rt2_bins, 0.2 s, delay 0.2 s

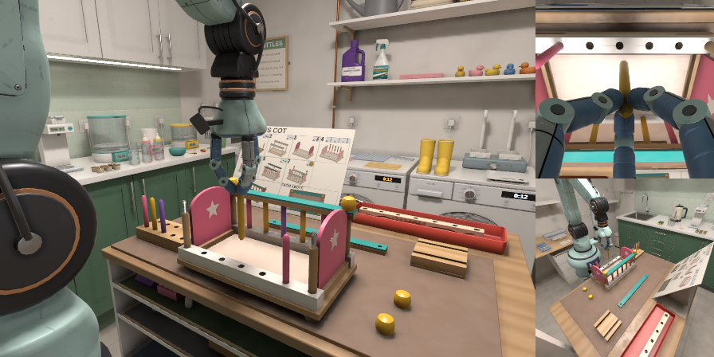R 323 4 209, 0 1 -100, 50 86 1, 7, tips 0 -10 146, 10 6 147, -12 6 147. Base. Camera -90 -329 354, 81 54 -24, 55 -84 -1

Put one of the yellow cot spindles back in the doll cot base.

0 126 118 122 128 128 128 255 128 128 128 128 128 128 128 128 128 128 128 128
